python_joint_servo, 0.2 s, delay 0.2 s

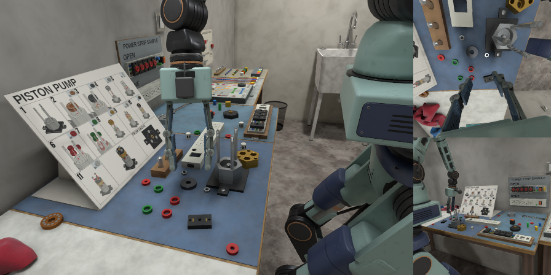R joints -19 33 1 124 31 27 59, 374 203 105, -9 23 -97, -92 -38 0, 57. Torso joints 362. Base. Camera 158 589 368, 37 -82 -44, -92 -40 -3
arm.servo_j([-0.337, 0.579, 0.024, 2.158, 0.548, 0.471, 1.038])
arm.gripper.move(0.057)
torso.move(0.362)
base.move(0.000, 0.000, 0.000)

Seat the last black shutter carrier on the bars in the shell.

arm.servo_j([-0.378, 0.647, 0.121, 2.194, 0.630, 0.349, 1.033])
